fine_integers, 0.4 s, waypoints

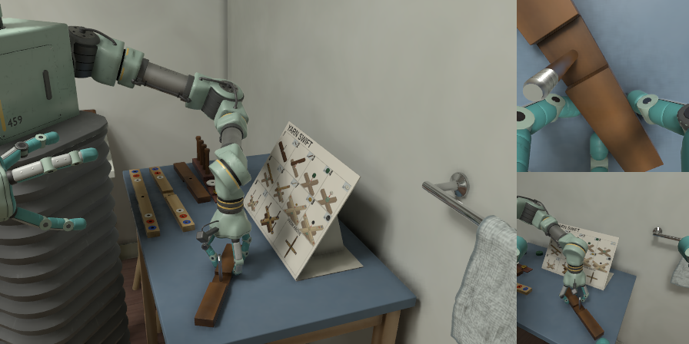R 390 -200 1168, 43 90 -7, 82 -42 -39, 142, tips 0 -82 147, 71 41 147, -71 41 147. L 473 166 797, 1 0 -100, -97 -23 0, 43, tips 0 33 146, 22 -17 145, -22 -17 145. Base. Camera 899 -699 1477, -35 84 -42, 92 39 2
39018,-20012,116819,-16769,-6320,-12098,14210,0,-8181,14669,7069,4080,14675,-7069,4079,14675,47264,16641,79698,-24639,19489,-112,4272,0,3299,14643,2187,-1686,14458,-2154,-1706,14469,0,0,0

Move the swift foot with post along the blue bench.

39019,-19993,116822,-16766,-6325,-12108,14210,0,-8180,14669,7068,4079,14675,-7068,4079,14675,47281,16643,79707,-24641,19517,-137,4997,0,3759,14694,2547,-1853,14497,-2500,-1884,14518,-11,-8,-1
